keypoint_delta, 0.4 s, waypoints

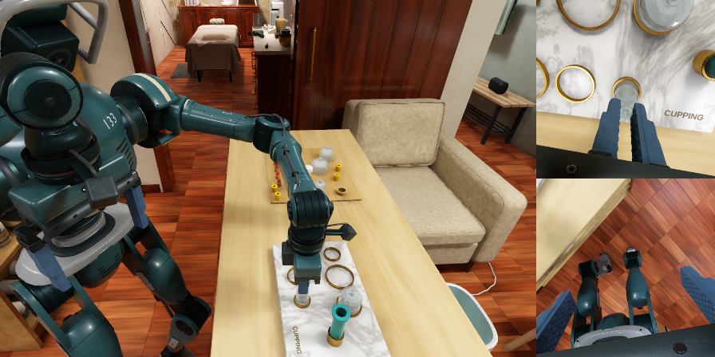R -215 306 286, 0 100 0, -48 0 -88, 110. L 75 556 414, 2 100 1, 0 1 -100, 13. Base. Camera 637, 0 57 82, 100 0 0

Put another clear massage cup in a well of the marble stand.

L501503500500500487500500513 B500500500
